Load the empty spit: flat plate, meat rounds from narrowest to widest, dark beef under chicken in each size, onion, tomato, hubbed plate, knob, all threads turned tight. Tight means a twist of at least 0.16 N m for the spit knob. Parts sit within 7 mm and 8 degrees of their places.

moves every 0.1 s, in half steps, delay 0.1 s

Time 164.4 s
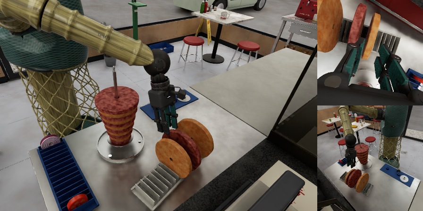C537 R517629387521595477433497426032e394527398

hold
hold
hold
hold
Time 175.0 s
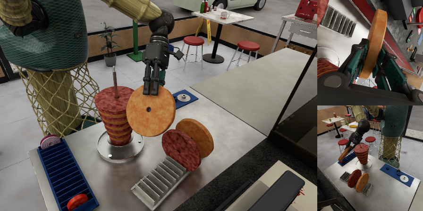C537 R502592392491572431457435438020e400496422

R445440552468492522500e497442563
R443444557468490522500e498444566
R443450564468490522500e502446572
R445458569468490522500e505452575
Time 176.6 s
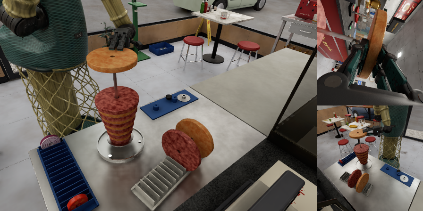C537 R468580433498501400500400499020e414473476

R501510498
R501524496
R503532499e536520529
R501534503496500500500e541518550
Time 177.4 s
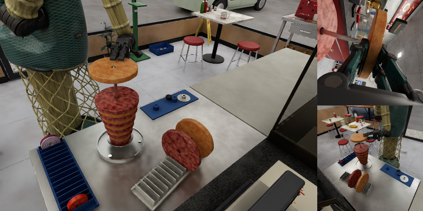C537 R468590433498500400500400500020e424479482

R500578500513500501500e536544469
R500570500511500500500e532540474
R500550500507500498500e526532482
R497532501
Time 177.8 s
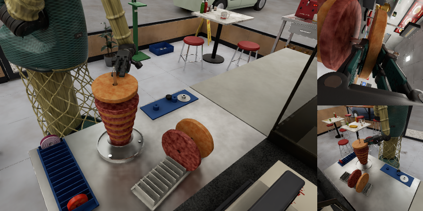C537 R468608433498511401500401489020e432488475

R497514501500500500500
hold
R500496500
hold
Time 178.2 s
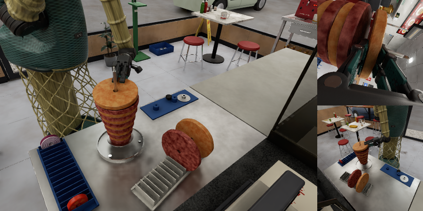C537 R468613433498513401500401487020e434491474

hold
hold
R500500500
hold
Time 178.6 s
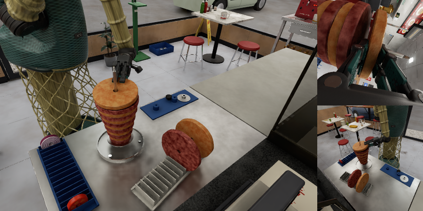C537 R468613433498513401500401487020e434491474

hold
hold
R498498499500500500510
R498498499500500500506
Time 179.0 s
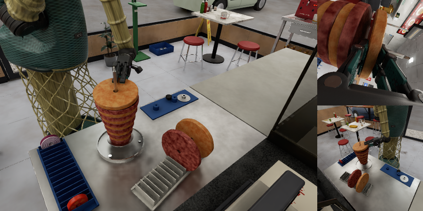C537 R468613432498514401500401486021e435491474

hold
R499500502497500501500
hold
hold
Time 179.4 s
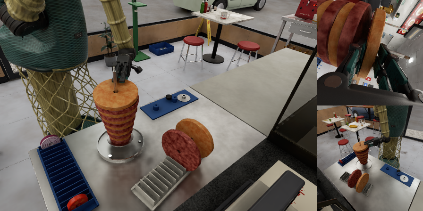C537 R468613432498513401500401487026e435491474

R501498509
R501498526
R501498541e505502519
R501498552e506502522
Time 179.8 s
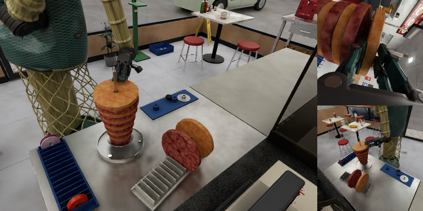C537 R468613436498513401500401487026e435492476

R506492552503502497500e501494520
R515480551509504493500e486480509
R524476537516506487503e472474489
R533482519524508483500e466476465
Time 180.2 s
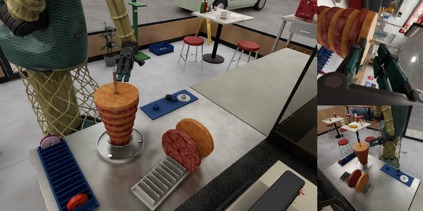C537 R470611446497516401497401484026e435490480

R546490503527510480500e465482448
R553498491530508479500e468492440
R559502482530508479500e470498435
R562502473530508479500e472506429
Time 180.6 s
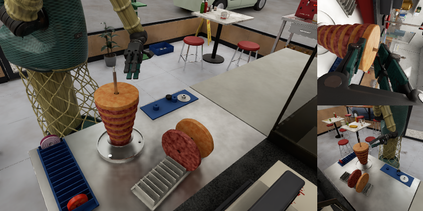C537 R481609447494538408480409463029e428486470

R564506463530508479500e472514423
R565510455530508479503e473520421
R565512448531508480500e473524421
R563514443531506480500e474528419
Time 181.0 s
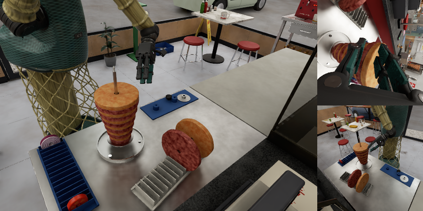C537 R495610438495559419464424446032e422489454

R561516438530506479500e473536416
R559520431530506479500e472542418
R556522427531506480500e470546417
R552522428531508480500e469548419
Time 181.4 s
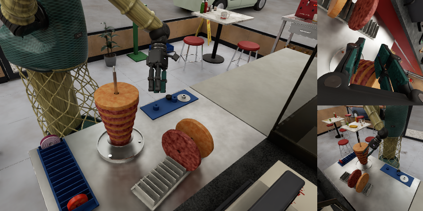C537 R509614424501576435451444433032e417497436

R545524429531508482500e470552424
R542526431531506482500e469558426
R539528434531506480500
R531532437533506481500
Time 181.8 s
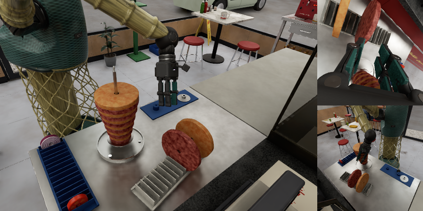C537 R518618411507587452442465427032e411508420

R526532444531506482500
R523536451530508484500
R519538462525506486500e480562453
R514540475517504489500
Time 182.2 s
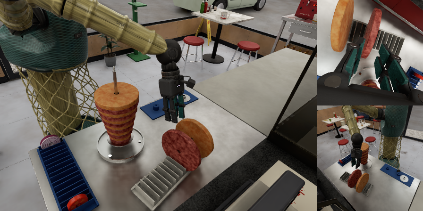C537 R525626397518595476434493425032e405521407

R508530486
R503512497503500499500
hold
hold
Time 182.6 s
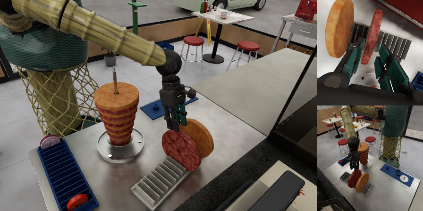C537 R526632394520596481433500426032e404529403

hold
R503518497
R507534494
R509548493e516528498
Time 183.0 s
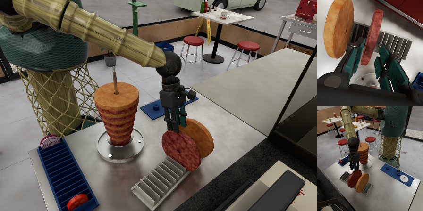C537 R526634394520596481433500426032e404529403

R513554490e519536497
R510552491
R509538493
R505518498
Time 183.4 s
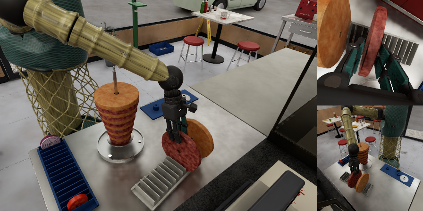C537 R529645391520596481433500426032e409536402

hold
R499498502
R499500502501500498482
hold
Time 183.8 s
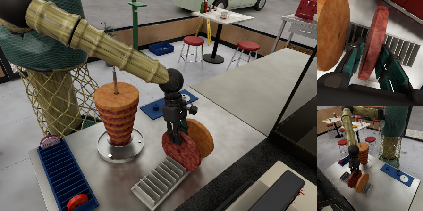C537 R529647391520596481433500426032e410538403

hold
hold
hold
R499496502498500499492
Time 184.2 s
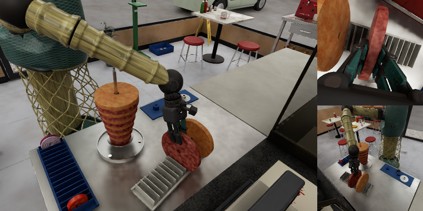C537 R529647391521596482433500426020e410538402

hold
hold
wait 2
R500494500
R499492502
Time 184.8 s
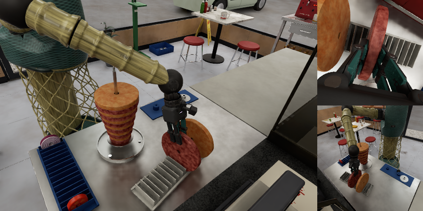C537 R529647391521596481433500426020e410538402

hold
hold
hold
R499476502
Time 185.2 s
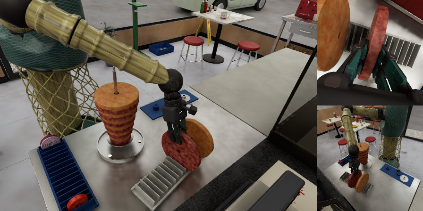C537 R529647391521596481433500426020e410537403

R499454502
R496426500497498503500e484468502
R487404499491498507500e482454508
R478400496481496510500
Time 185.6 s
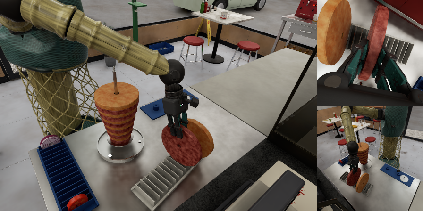C537 R528636391519596480433498425020e408533403

R469404497475494516500
R462410498470492521500e497430535
R458414497469492520500
R451418498469492520500
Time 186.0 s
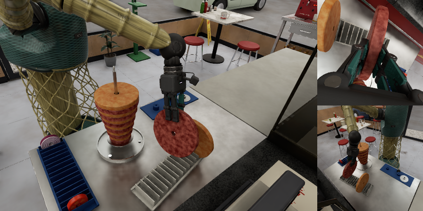C537 R521616390508592462439475425020e406519409

R445418502470492521500e484434537
R443420508470492521500e479436537
R440422511469492520500e478432541
R437424518469492520500e478430545
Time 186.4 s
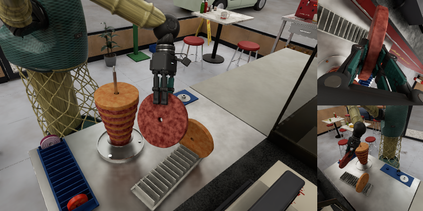C537 R510599390499582443449450430020e402504417

R436426527469492520500e477432547
R433432534469492520500e480436552
R435440541469492520500e482438557
R434446547469490520500e487440561
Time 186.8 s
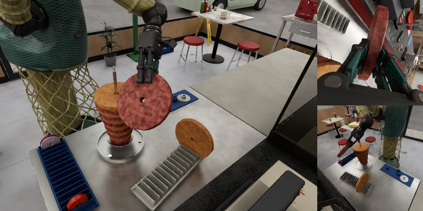C537 R496585396492566425462429441020e396489426

R438452555467490519500e492444565
R438460564467492519500e500450571
R440468571467492519500e509454576
R449478577467492517500e519460583
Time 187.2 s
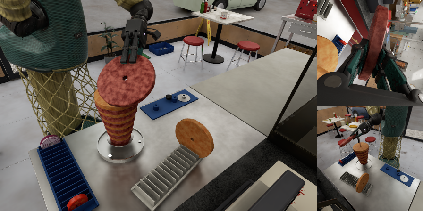C537 R482575408491545411476412458020e394477440

R453486581467492517500e530470587
R458496580467490517500e543480588
R464504576466490517500e555490590
R472514566466492515500e565504586
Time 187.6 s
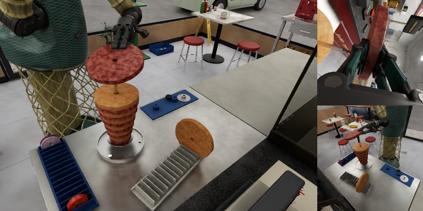C537 R473573423493525403488404476020e399470458

R479522554469492514500
R486524529477494510500e560516566
R490522509484496507500e546516552
R494512500490498503500e527510530
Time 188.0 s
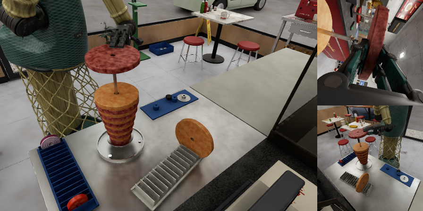C537 R468578434498503400499400497020e412472474

Re512506513
hold
R499498502
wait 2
R500500500
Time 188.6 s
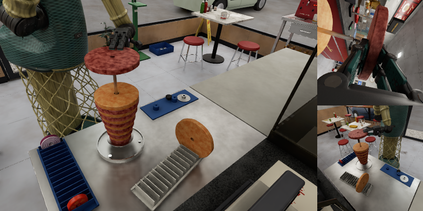C537 R468580434498501400500400499020e415473477

hold
R500500500
hold
hold
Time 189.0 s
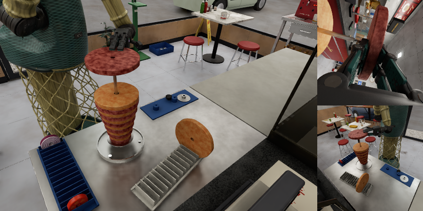C537 R468580434498501400500400499020e415473477

hold
R499508504
R499520504
R499528502e533518530
R500530500e538518551
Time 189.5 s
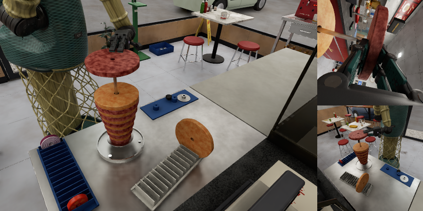C537 R468583434498501400500400499020e417475478

R500530504496500500500e537522538
R499534504497500501500
R498550499504500501500
R498562499508500501500
